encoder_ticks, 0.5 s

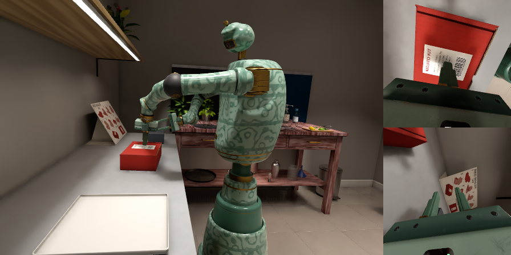R joints 70 63 -113 129 -7 -86 48, 470 -266 152, 97 1 -26, 26 0 97, 38. L joints 91 3 -109 69 112 -76 -2, 517 -24 98, 9 -9 -99, -100 1 -9, 0. Torso joints 389. Base. Camera 335 1101 384, -5 -98 -17, -100 4 5
2841,2766,757,3512,1965,1069,2589,38,3081,2082,809,2830,3320,1187,2020,0,389,0,0,2048

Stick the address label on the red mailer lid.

2875,2824,739,3509,1929,1146,2581,38,3065,2079,803,2825,3306,1200,2019,0,388,0,0,2048
